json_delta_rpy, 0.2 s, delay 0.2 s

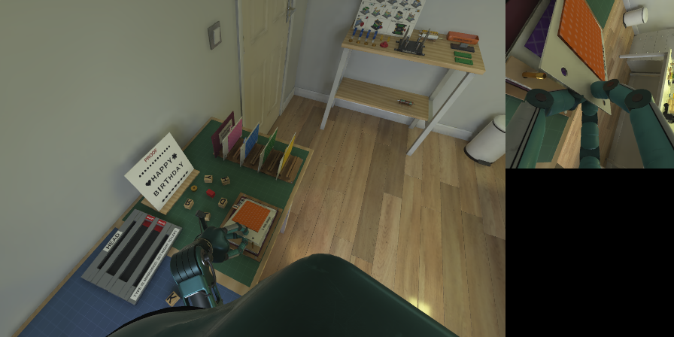R 273 -260 87, -24 -78 -58, -81 -17 56, 0, tips 0 -6 151, 8 5 152, -5 3 151. Base. Head -52 52. Camera 76 -59 768, 39 -49 -78, -78 -62 0

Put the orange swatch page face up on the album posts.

{"arm": {"position": {"x": -0.6, "y": 1.6, "z": -3.4}, "rotation": {"roll": 2.0, "pitch": 0.8, "yaw": 0.8}, "grip": 0.30}}
